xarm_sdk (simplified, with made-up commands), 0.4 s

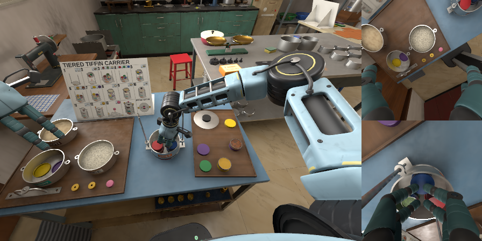R 475 -55 65, 10 10 -99, -75 66 -1, 6, tips 19 -12 129, 19 10 129, -19 11 129, -19 -11 130. L 443 290 293, 0 0 -100, -68 -73 0, 112, tips 19 86 119, 19 -87 118, -19 -85 119, -19 86 119. Base. Head -15 48. Camera 128 -19 581, 64 -17 -74, -26 -97 0
right.set_servo_cartesian([474.6, -54.6, 65.4, -179.6, 8.1, -130.9])
right.set_gripper_position(46)
right.move_thumb(18.5, -12.4, 129.2)
right.move_index(18.6, 9.9, 128.7)
right.move_middle(-18.6, 10.6, 129.4)
right.move_ring(-18.6, -10.6, 129.6)
left.set_servo_cartesian([443.1, 290.3, 293.2, -179.9, 0.1, -42.7])
left.set_gripper_position(850)
left.move_thumb(18.8, 86.5, 118.6)
left.move_index(18.6, -86.5, 118.5)
left.move_middle(-18.6, -85.5, 119.1)
left.move_ring(-18.6, 85.8, 118.9)
base.move(0.0, 0.0, 0.0)
head.move(-14.8, 48.1)

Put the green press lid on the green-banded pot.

right.set_servo_cartesian([471.9, -46.8, 153.1, -180.0, 8.5, -131.1])
right.set_gripper_position(411)
right.move_thumb(18.5, -35.6, 131.1)
right.move_index(18.6, 35.5, 130.6)
right.move_middle(-18.6, 34.7, 131.0)
right.move_ring(-18.6, -35.4, 131.1)
left.set_servo_cartesian([443.7, 290.5, 293.3, -179.9, 0.1, -42.7])
left.move_thumb(18.8, 87.2, 117.7)
left.move_middle(-18.6, -86.2, 118.5)
left.move_ring(-18.6, 86.6, 118.2)
base.move(-0.1, 0.0, 0.0)
